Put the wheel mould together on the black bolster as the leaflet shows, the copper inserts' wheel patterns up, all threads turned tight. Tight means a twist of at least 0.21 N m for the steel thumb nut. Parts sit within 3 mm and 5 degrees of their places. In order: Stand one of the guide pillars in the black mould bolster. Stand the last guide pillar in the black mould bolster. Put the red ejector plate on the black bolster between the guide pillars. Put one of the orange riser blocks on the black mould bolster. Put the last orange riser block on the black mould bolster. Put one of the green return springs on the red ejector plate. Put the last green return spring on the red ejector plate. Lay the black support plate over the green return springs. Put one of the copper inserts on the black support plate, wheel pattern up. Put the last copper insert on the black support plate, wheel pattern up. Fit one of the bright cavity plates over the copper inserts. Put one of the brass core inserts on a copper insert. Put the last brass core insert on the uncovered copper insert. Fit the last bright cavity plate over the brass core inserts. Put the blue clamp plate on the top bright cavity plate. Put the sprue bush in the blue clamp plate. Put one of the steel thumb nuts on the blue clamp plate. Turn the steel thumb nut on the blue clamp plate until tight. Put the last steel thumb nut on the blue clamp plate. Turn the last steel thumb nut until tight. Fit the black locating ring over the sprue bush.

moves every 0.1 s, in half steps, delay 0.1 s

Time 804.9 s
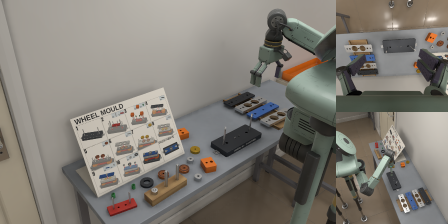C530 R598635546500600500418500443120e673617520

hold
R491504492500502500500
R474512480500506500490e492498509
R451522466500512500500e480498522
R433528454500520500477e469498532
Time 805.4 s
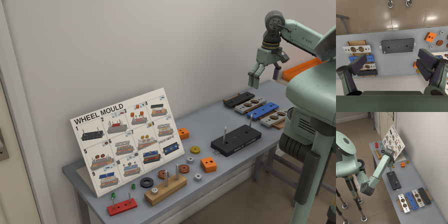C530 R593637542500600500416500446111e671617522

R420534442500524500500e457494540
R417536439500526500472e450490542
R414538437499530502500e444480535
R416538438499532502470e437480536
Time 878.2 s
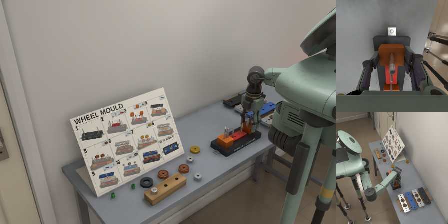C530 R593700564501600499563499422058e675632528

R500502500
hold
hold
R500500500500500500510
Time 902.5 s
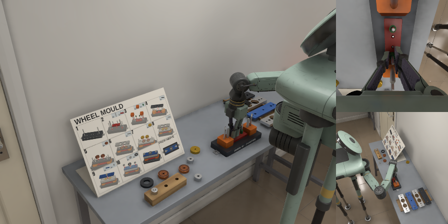C530 R571700547500600500563500422011e662638545

hold
hold
hold
R500500500500500500510
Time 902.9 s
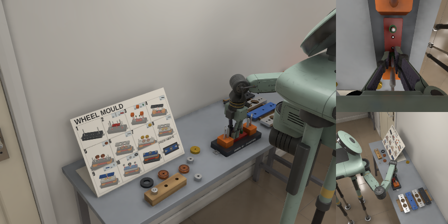C530 R571701547500600500563500422011e662638545

hold
hold
hold
hold
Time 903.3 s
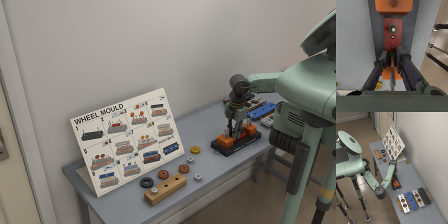C530 R571701547500600500563500422022e662638545

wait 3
R500478500
R502452501e500486496
R501422503
R502410510500500500505
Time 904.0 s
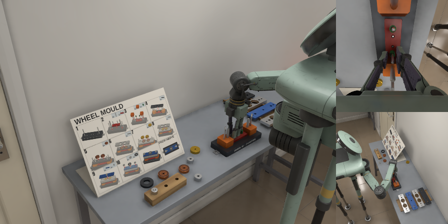C530 R572694548500600500563500422022e662635544

R511426546
R523456584498500499514
R529486606
R531502611500500500515e502524505
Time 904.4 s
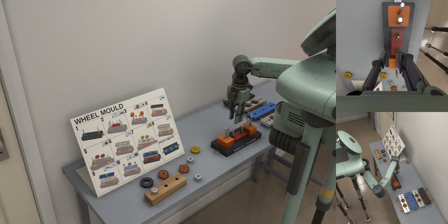C530 R575681559500600500563500422035e663632542

R529512610
R530516613502500501519
R530518613
R530518613503500499516
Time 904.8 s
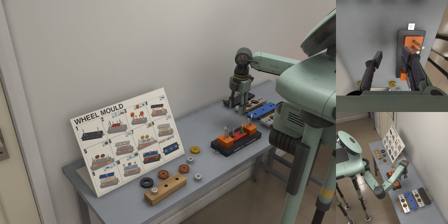C530 R581683582499600499563500422057e662637545

R529518610
R529518615
R529518615
R530516613
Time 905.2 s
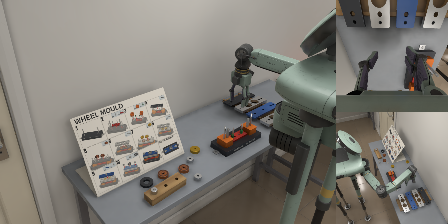C530 R586687602500600499563499422069e658639549

R530518613503498499500
R528518612
R527522609
R526526607
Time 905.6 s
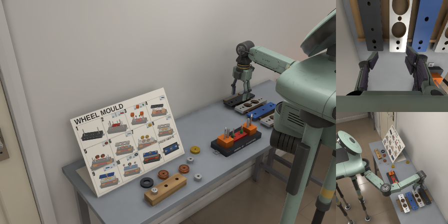C530 R593690628500600499564499423069e644642557

R525532593
R521536578
R513538551
R505536528
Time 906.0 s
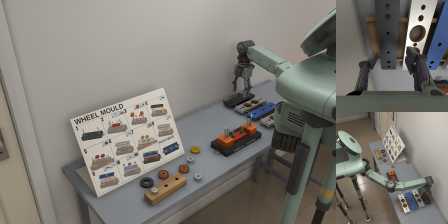C530 R598697646500600499564499423069e631646563

R503524512
hold
hold
hold
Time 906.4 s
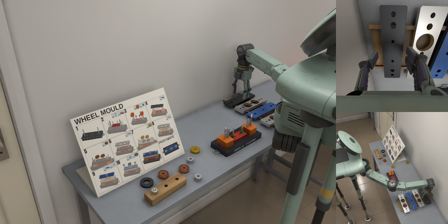C530 R599701648500600500564500423069e630647564

R500512500
R499524497
R499532497
R500526500
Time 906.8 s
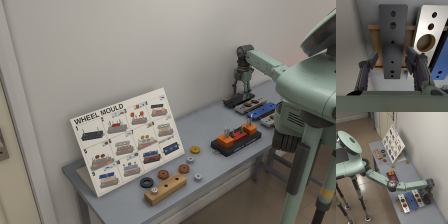C530 R599704648500600500564500423069e631649564

R502514501
hold
hold
R500500500500500500479
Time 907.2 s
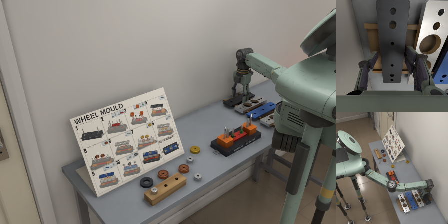C530 R599707648500600500564500423069e632650564

hold
hold
hold
hold
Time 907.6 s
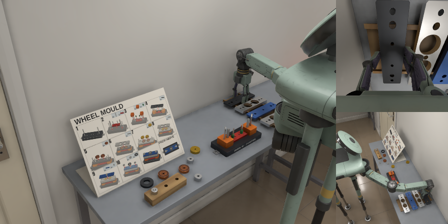C530 R599707648500600500564500423058e632650564

hold
hold
hold
hold
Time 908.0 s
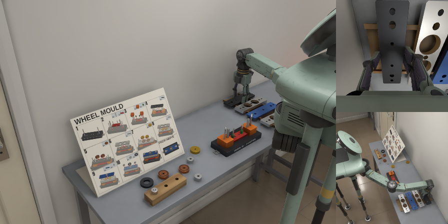C530 R599707648500600500564500423057e632650564

hold
R498490499
R499478497
R498468490
R497460481
R492452462
